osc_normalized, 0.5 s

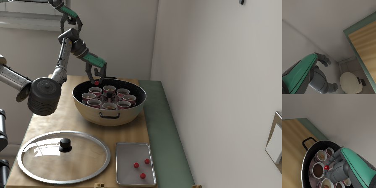R 518 -97 148, 7 -1 -100, 99 -11 7, 6, tips 15 31 124, 16 60 125, 7 44 69, -10 41 61, -22 40 55. L 505 416 214, 0 0 -100, -100 1 0, 62, tips 15 -8 125, 24 -86 126, 7 -85 125, -10 -41 66, -21 -39 59. Base. Camera 147 -1441 744, 36 83 -42, 93 -35 9

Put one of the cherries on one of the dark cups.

[-0.003, 0.044, -0.046, 0.000, 0.000, 0.000, 1.00, 0.000, 0.000, 0.000, 0.000, 0.000, 0.000, 0.000, 0.000, 0.000, 0.000, 0.000, 0.000, 0.000, 0.000, 0.000, 0.000, 0.000, 0.000, 0.000, 0.000, 0.000, -0.29, 0.000, 0.000, 0.000, 0.000, 0.000, 0.000, 0.000, 0.000, 0.000, 0.000, 0.000, 0.000, 0.000, 0.000, 0.000, 0.000, 0.000, 0.000]
